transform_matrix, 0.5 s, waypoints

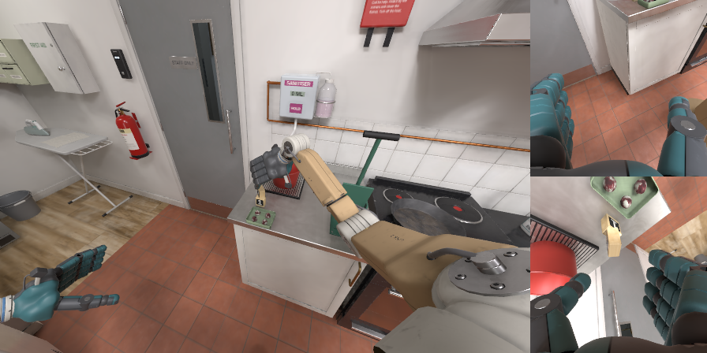R 706 -335 216, 57 13 -81, 0 99 17, 89, tips 0 -59 181, 43 56 184, 14 56 184, -14 56 184, -43 56 184. L 609 344 49, 35 -77 -53, -93 -35 -10, 156, tips 0 97 180, 43 -93 183, 14 -93 183, -14 -93 183, -43 -93 183. Camera 101 -37 694, 73 -35 -58, -43 -90 0
right matrix: -0.819 0.004 0.573 0.706 0.099 0.986 0.134 -0.335 -0.565 0.167 -0.808 0.216; gripper: 0.089; thumb: 0.000 -0.059 0.181; index: 0.043 0.056 0.184; middle: 0.014 0.056 0.184; ring: -0.014 0.056 0.184; little: -0.043 0.056 0.184
left matrix: 0.107 -0.931 0.350 0.609 -0.525 -0.352 -0.775 0.344 0.844 -0.101 -0.527 0.049; gripper: 0.156; thumb: 0.000 0.097 0.180; index: 0.043 -0.093 0.183; middle: 0.014 -0.093 0.183; ring: -0.014 -0.093 0.183; little: -0.043 -0.093 0.183

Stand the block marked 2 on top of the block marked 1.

done
